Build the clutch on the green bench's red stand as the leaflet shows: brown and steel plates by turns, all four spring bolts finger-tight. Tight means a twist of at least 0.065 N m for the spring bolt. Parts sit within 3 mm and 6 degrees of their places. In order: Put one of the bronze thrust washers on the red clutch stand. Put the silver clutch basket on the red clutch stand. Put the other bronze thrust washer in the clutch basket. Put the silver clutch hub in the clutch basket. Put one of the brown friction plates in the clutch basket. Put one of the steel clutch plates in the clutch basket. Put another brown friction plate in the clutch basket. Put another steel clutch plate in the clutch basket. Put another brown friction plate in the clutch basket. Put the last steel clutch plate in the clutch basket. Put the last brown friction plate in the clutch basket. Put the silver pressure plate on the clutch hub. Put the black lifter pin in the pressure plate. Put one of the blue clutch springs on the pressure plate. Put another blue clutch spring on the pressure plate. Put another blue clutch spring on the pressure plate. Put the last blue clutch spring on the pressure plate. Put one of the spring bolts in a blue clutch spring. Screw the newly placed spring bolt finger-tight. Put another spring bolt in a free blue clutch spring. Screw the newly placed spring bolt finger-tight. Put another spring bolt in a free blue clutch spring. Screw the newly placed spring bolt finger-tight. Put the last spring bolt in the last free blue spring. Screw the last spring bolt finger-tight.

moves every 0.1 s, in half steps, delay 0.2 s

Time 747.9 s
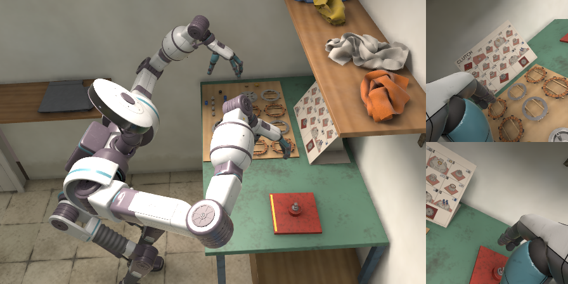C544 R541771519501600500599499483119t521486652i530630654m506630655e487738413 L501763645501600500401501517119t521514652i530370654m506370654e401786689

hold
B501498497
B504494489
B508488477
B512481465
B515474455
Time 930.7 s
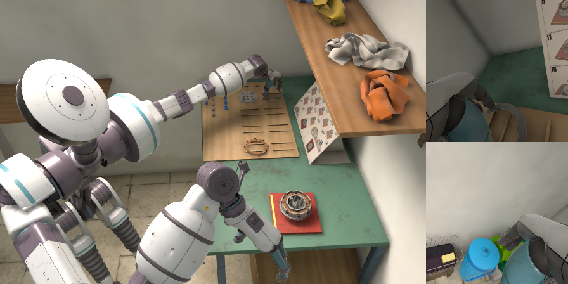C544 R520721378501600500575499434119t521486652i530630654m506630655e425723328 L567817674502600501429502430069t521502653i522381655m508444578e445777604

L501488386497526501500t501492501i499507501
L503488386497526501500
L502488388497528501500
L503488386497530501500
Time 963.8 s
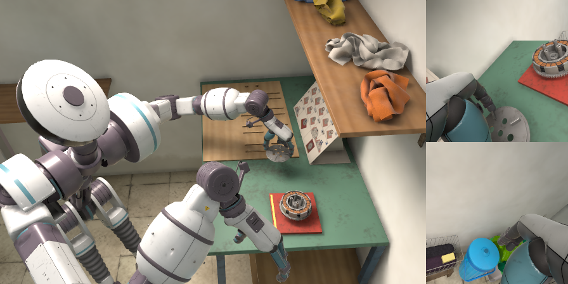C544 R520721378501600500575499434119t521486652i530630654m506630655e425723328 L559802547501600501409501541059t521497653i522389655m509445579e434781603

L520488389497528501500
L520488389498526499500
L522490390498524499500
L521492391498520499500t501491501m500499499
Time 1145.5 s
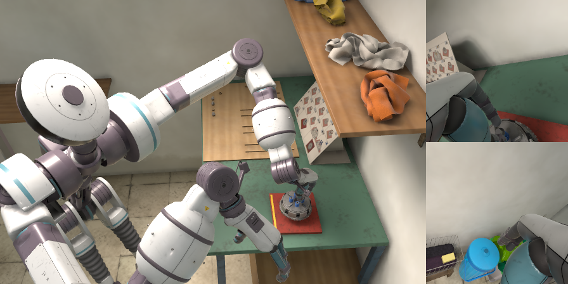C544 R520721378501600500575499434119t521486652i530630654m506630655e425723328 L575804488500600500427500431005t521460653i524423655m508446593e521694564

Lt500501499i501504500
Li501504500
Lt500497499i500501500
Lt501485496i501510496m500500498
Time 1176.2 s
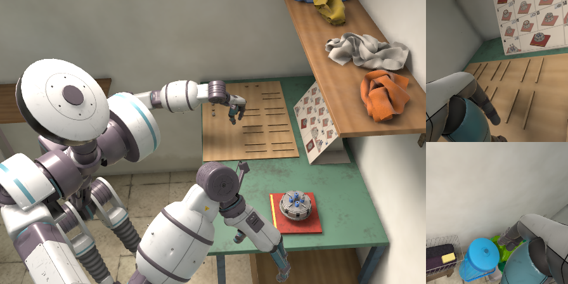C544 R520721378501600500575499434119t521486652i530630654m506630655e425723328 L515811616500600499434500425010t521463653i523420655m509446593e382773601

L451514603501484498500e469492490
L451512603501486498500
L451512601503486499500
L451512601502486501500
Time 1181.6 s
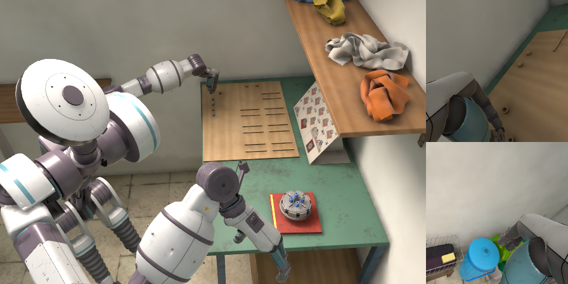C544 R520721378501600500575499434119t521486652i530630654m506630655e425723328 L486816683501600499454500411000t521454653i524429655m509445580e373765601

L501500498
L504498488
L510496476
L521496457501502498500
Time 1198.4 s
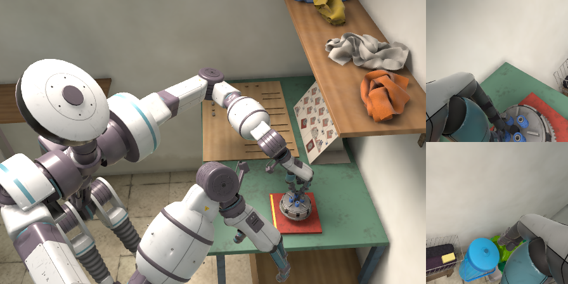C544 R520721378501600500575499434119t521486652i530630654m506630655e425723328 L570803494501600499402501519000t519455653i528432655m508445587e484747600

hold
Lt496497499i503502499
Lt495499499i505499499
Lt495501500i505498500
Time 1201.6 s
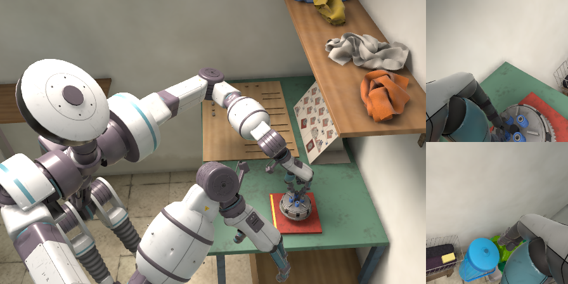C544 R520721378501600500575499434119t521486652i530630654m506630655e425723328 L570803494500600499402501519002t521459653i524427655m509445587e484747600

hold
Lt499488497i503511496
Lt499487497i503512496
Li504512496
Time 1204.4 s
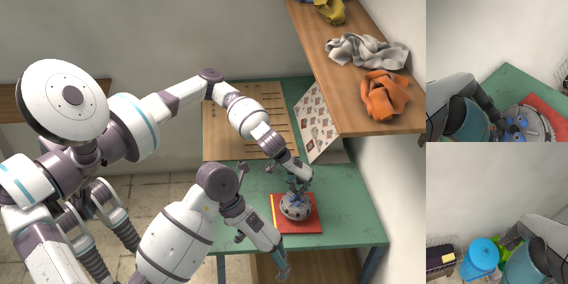C544 R520721378501600500575499434119t521486652i530630654m506630655e425723328 L570803494501600499402501519000t516454653i530433655m509445587e484747600

Lt495499499i504499500
Lt495500499i506498500
Lt498502499i503496500
Lt503506500i497493500
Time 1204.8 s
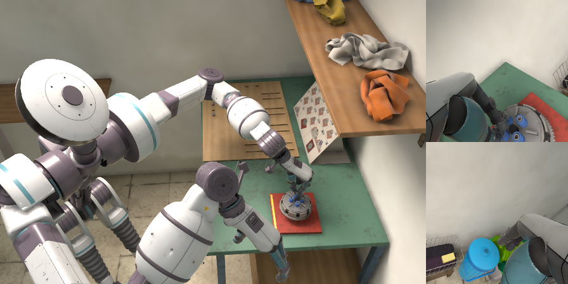C544 R520721378501600500575499434119t521486652i530630654m506630655e425723328 L570803494501600499402501519000t511452654i533436655m509445587e484747600

Lt510508500i491492500
Lt512507500i489493500
Lt510502499i492497500
Lt505495499i496505499
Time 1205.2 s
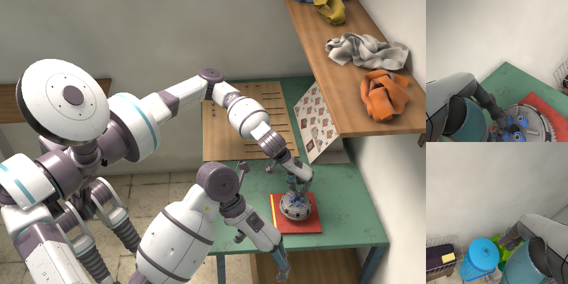C544 R520721378501600500575499434119t521486652i530630654m506630655e425723328 L570803494500600499402501519000t513456653i532430655m509445587e484747600

Lt503489498i500512498
Lt502487497i501514497
Lt499488497i502512497
hold
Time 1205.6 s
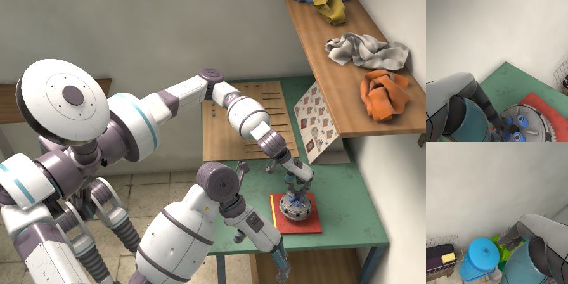C544 R520721378501600500575499434119t521486652i530630654m506630655e425723328 L570803494501600499402501519000t522457653i524429655m509445587e484747600

Lt498488497i503512496
Lt498487497i504512496
Lt498486497
Li504513496
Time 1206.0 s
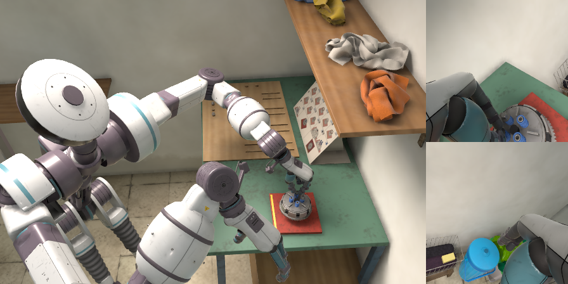C544 R520721378501600500575499434119t521486652i530630654m506630655e425723328 L570803494501600499402501519000t521456653i525430656m509445587e484747600

Lt500486498
Lt501486498i501513497
hold
Lt496498499i503501500
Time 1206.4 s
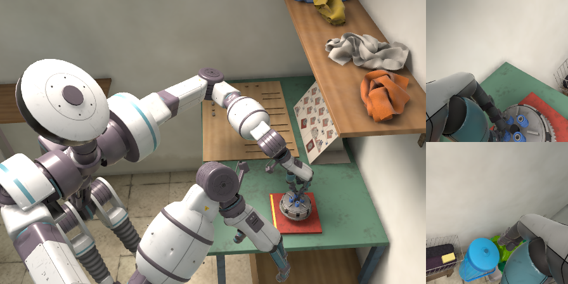C544 R520721378501600500575499434119t521486652i530630654m506630655e425723328 L570803494501600499402501519000t515453653i531433655m509445587e484747600

Lt495500499i506498499
Lt496502499i505496500
Lt501504500i500492500
Lt507507500i493491500
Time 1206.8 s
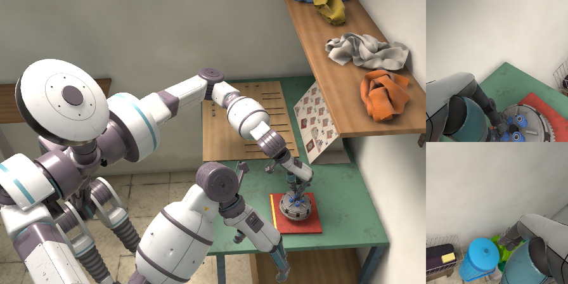C544 R520721378501600500575499434119t521486652i530630654m506630655e425723328 L570803494501600499402501519000t510452653i534437655m509445587e484747600

Lt512508500i489492500
Lt511505500i490495501
Lt507498499i495502500
Lt504491498i499510498
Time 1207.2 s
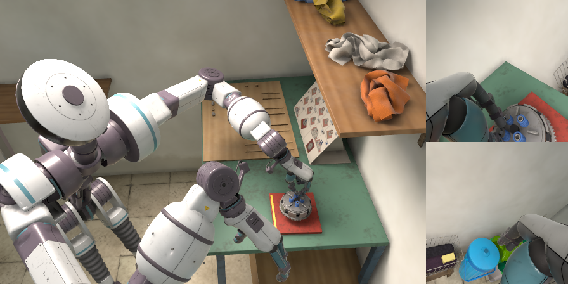C544 R520721378501600500575499434119t521486652i530630654m506630655e425723328 L570803494500600499402501519001t515458653i530428655m509445587e484747600

Lt502486498i501514497
Lt499488498i502513497
L500502500t499488497
Lt499488496i503512496
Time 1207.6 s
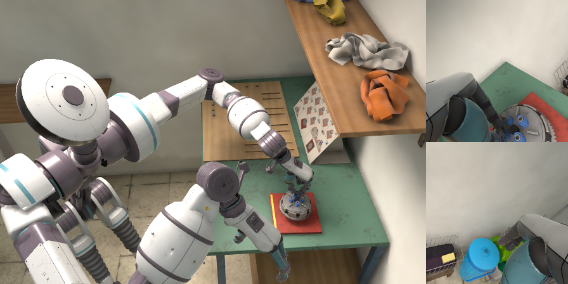C544 R520721378501600500575499434119t521486652i530630654m506630655e425723328 L570803494501600499402501519000t522457653i524430655m509445587e484747600

Lt498487497i503512496
Li504512496
Lt499486497i504512496
Lt500485497i503513496
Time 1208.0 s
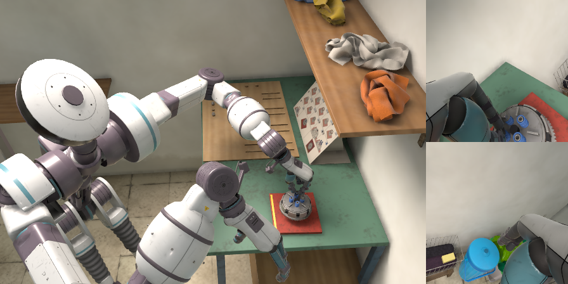C544 R520721378501600500575499434119t521486652i530630654m506630655e425723328 L570803494501600499402501519000t520456653i526431655m509445587e484747600

Li501512497
Lt502486497i500511497
Lt496497500i502500501
Lt494499500i505497501
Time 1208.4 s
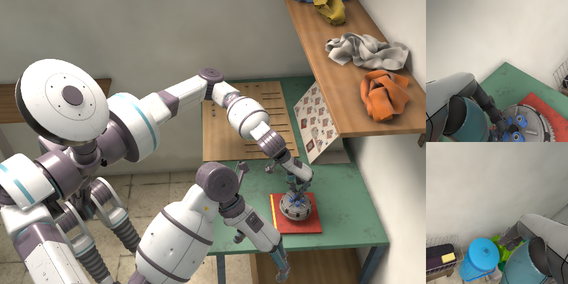C544 R520721378501600500575499434119t521486652i530630654m506630655e425723328 L570803493501600499402501519000t515453654i532436655m509445587e484747600

Lt494501499i505495500
Lt499503499i502494500
Lt505507499i496490500
Lt511508500i491489500
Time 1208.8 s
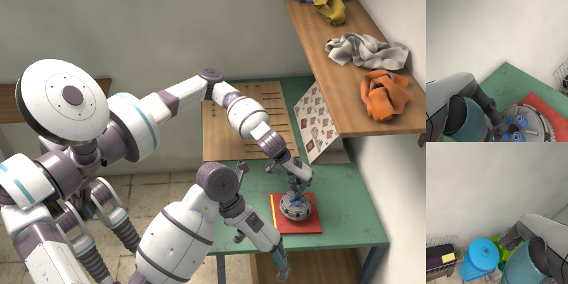C544 R520721378501600500575499434119t521486652i530630654m506630655e425723328 L570803494500600499402501519000t509452654i535438655m509445587e484747600

Lt512507500i490492500
Lt509501500i493498500
Lt504493499i497507499
Lt502487498i500513498
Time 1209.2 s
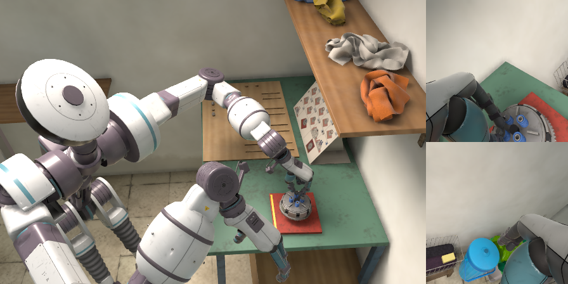C544 R520721378501600500575499434119t521486652i530630654m506630655e425723328 L570804494501600499402501519003t518459653i528427655m509445587e484747600

Lt499487497i502514497
hold
Lt499488497
Lt499487497i503512496
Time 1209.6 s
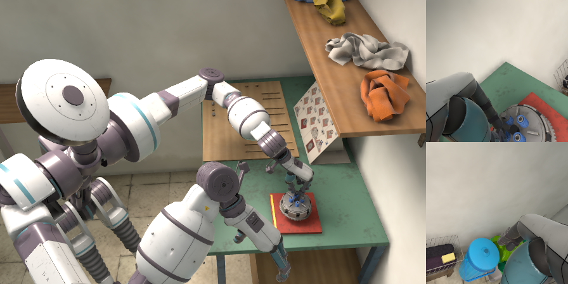C544 R520721378501600500575499434119t521486652i530630654m506630655e425723328 L570803494501600499402501519000t521457653i524430656m509445587e484747600

Lt499486497i504512496
Lt498486497i504513496
Lt499485497i503513496
hold
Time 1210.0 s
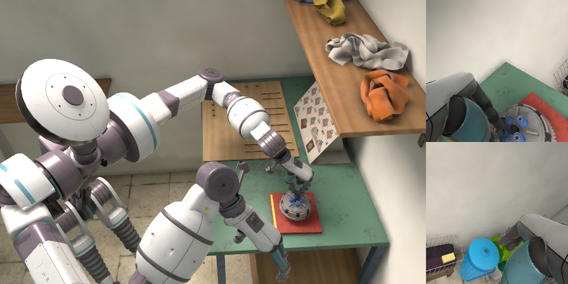C544 R520721378501600500575499434119t521486652i530630654m506630655e425723328 L570803494501600499402501519000t519456654i527431656m509445587e484747600

Lt502486498i501511497
Lt497496499i503501500
Lt495498499i505499500
Lt493500499i505496500
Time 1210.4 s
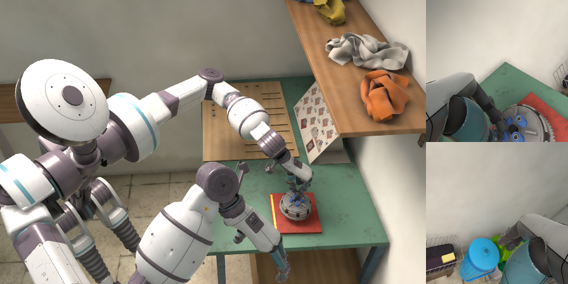C544 R520721378501600500575499434119t521486652i530630654m506630655e425723328 L570803493501600499402501519000t514453654i532437655m509445587e484747600

Lt496501500i503495501
Lt502505500i498493501
Lt509507500i492492500
Lt512507500i489493500
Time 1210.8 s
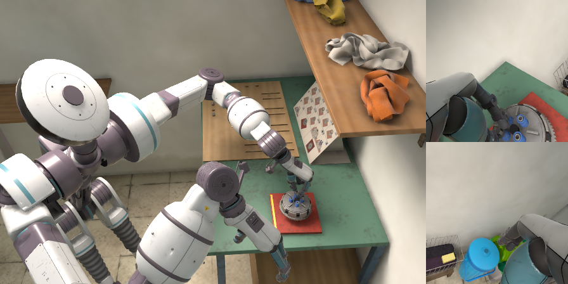C544 R520721378501600500575499434119t521486652i530630654m506630655e425723328 L570804494500600499402501519000t508452653i537434655m509445587e484747600

Lt510504500i491496500
Lt506497499i495503500
Lt504490498i500510498
Lt502486497i501514497
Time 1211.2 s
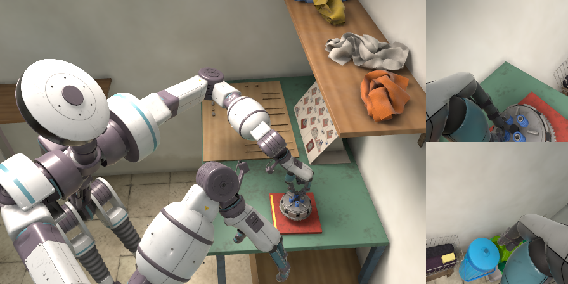C544 R520721378501600500575499434119t521486652i530630654m506630655e425723328 L570804494501600499402501519003t520459653i526426655m509445587e484747600

Lt499487497i502513497
hold
Li503512496
Lt499487497i504512496
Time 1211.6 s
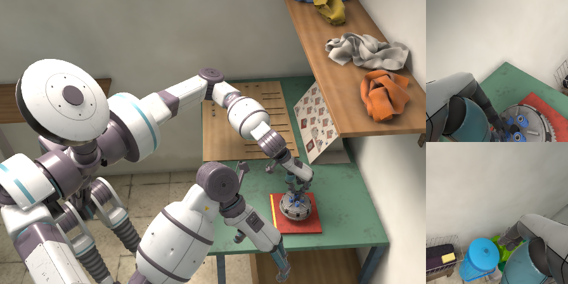C544 R520721378501600500575499434119t521486652i530630654m506630655e425723328 L570803494501600499402501519000t521457653i524430656m509445587e484747600

Lt498486497i504512496
Lt499485497i504512496
Lt500485497i503512496
Lt501485497i502512497
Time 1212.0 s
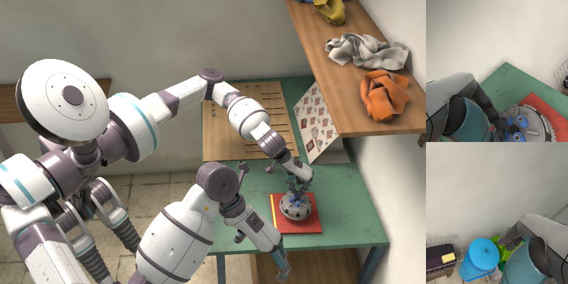C544 R520721378501600500575499434119t521486652i530630654m506630655e425723328 L570803494501600499402501519000t518456654i528432655m509445587e484747600

Li500511497
Lt496498500i502499501
Lt494500500i505495501
Lt494501500
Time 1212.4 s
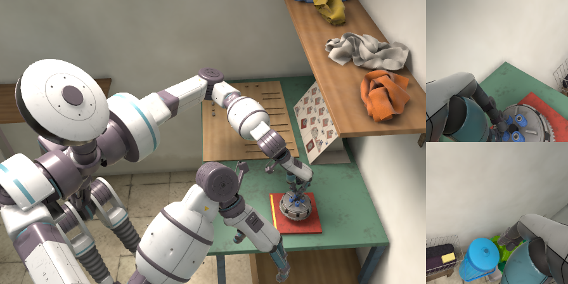C544 R520721378501600500575499434119t521486652i530630654m506630655e425723328 L570803494500600499402501519000t514452654i533438655m509445587e484747600

Lt499504499i501493500
Lt506507499i494492500
Lt512508499i490492500
Lt512506500i490493501
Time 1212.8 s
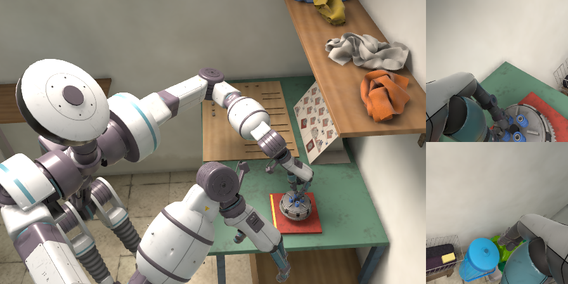C544 R520721378501600500575499434119t521486652i530630654m506630655e425723328 L570804494500600499402501519000t508453654i537434655m509445587e484747600

L500502500t508500500i494500500
Lt504492499i498508499
Lt502487497i501514497
Lt499487497i501514496
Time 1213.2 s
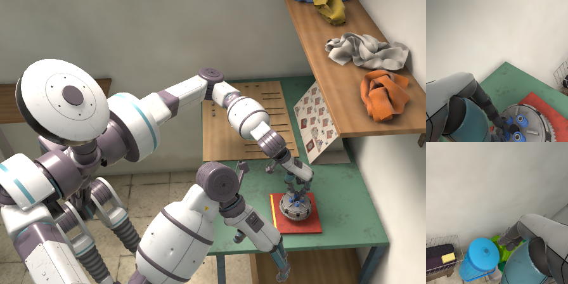C544 R520721378501600500575499434119t521486652i530630654m506630655e425723328 L570804494501600499402501519004t521460653i525426655m509445587e484747600

Li502512496
Lt499487497i503512496
Lt499487497
Lt498486497i503512496
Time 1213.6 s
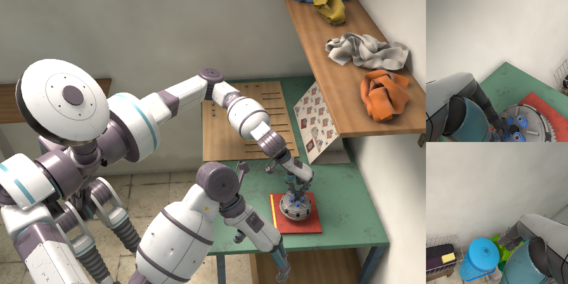C544 R520721378501600500575499434119t521486652i530630654m506630655e425723328 L570804494501600499402501519000t521457653i524430655m509445587e484747600

Lt499486497i503513496
Lt499485497i503513496
Li502513497
Lt502486498i501512497
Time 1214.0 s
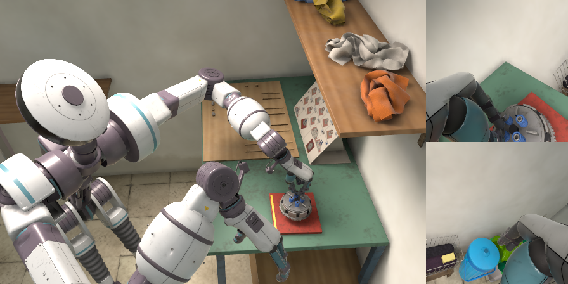C544 R520721378501600500575499434119t521486652i530630654m506630655e425723328 L570804494501600499402501519000t517455654i528431655m509445587e484747600

Lt497497500i503502500
Lt495499500i504499500
Lt495500499i505498500
Lt498502499i502496500
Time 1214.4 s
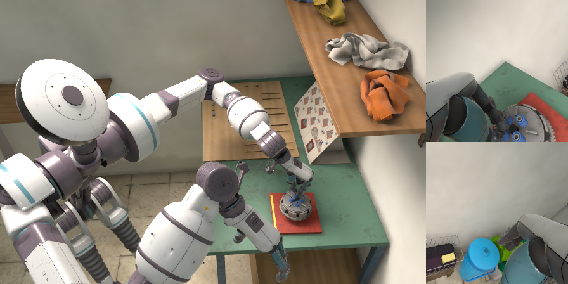C544 R520721378501600500575499434119t521486652i530630654m506630655e425723328 L570803494501600499402501519000t513452654i533436655m509445587e484747600

Lt504506500i497493500
Lt510508500i491492500
Lt512507500i489493500
Lt509502499i492497500
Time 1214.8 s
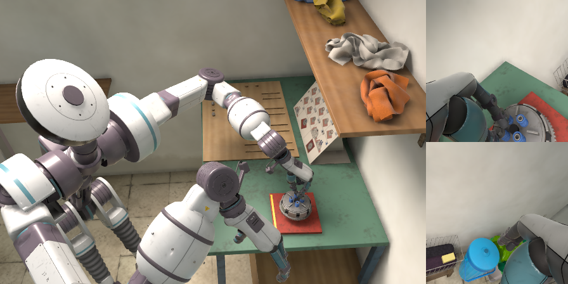C544 R520721378501600500575499434119t521486652i530630654m506630655e425723328 L570804494500600499402501519000t509454653i535433655m509445587e484747600

Lt505495499i496505499
Lt503489498i500511498
Lt502487497i501513497
Lt499488497i502512497
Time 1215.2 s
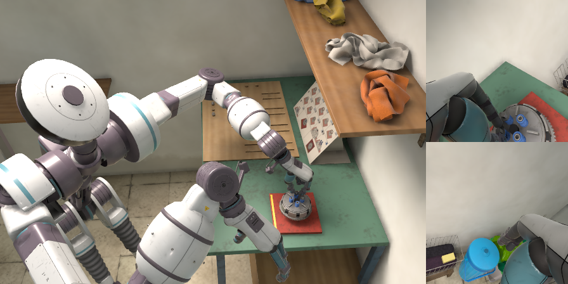C544 R520721378501600500575499434119t521486652i530630654m506630655e425723328 L570804494501600499402501519002t521458653i524427655m509445587e484747600

Lt499488497i503512496
Lt498488497
Lt499487497i504512496
Lt499486497i503512497
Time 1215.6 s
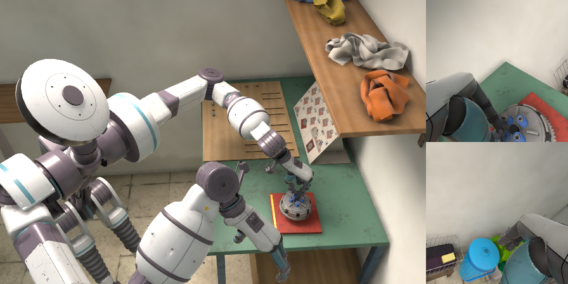C544 R520721378501600500575499434119t521486652i530630654m506630655e425723328 L570804494501600499402501519000t520456653i525430655m509445587e484747600

Li503512497
Lt501486498i502512497
Lt502486498i501512497
hold
